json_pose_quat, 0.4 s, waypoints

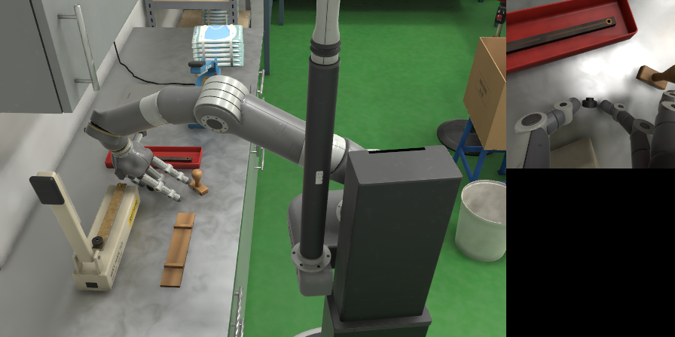R 382 563 930, 25 -25 -93, -49 -87 10, 34, tips 0 -30 175, 30 121 161, 0 27 177, -30 122 160. Base. Camera -863 333 1980, 77 -5 -63, -8 -100 -2
{"arm": {"position": [0.382, 0.563, 0.930], "rotation": [0.093, 0.953, -0.241, 0.156], "gripper": 0.034, "thumb": [0.000, -0.030, 0.175], "index": [0.030, 0.121, 0.161], "middle": [0.000, 0.027, 0.177], "ring": [-0.030, 0.122, 0.160]}, "base": [0.000, 0.000, 0.000]}

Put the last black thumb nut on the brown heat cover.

{"arm": {"position": [0.382, 0.563, 0.924], "rotation": [0.091, 0.953, -0.246, 0.154], "gripper": 0.025, "thumb": [0.000, -0.026, 0.176], "index": [0.030, 0.125, 0.156], "middle": [0.000, 0.022, 0.178], "ring": [-0.030, 0.125, 0.157]}}
